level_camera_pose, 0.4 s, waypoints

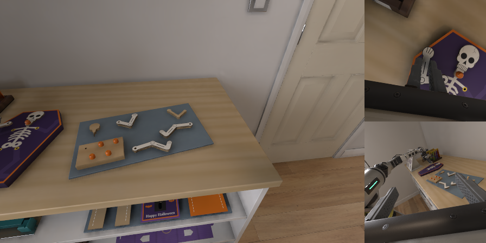R 301 89 201, -97 7 24, 25 11 96, 110. L -596 343 430, -15 93 34, 91 0 41, 14. Camera 402, 0 63 78, 100 0 0
R575522300403507524525511596110 L351586358485593534591500541014

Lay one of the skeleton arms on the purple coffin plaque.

R575522300403507525525511596110 L351588357485593534591500541000
